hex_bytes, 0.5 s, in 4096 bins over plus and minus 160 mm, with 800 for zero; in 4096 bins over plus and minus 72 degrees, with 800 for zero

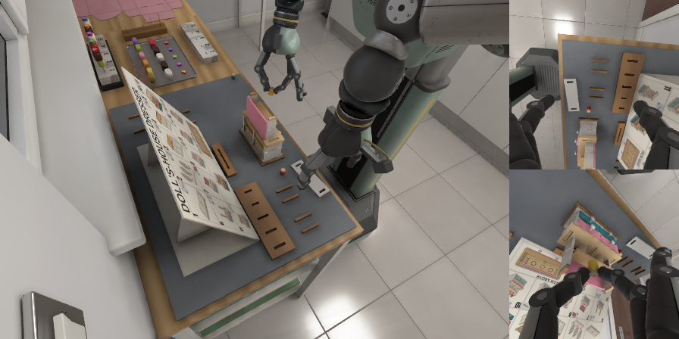R 69 477 616, -12 92 -37, 96 1 -29, 8, tips 0 -14 145, 23 83 143, 0 12 147, -23 79 145. L 171 461 330, 0 100 0, -88 0 -47, 106, tips 0 63 145, 23 -102 129, 0 -61 147, -23 -103 129. Base. Camera 1471, 4 81 58, 100 -5 0

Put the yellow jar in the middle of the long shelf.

6AB7ED9A28327E588AFFF80080080080080080080080080080080080080080080080080080028A800800800800800800800800800800800800800800800
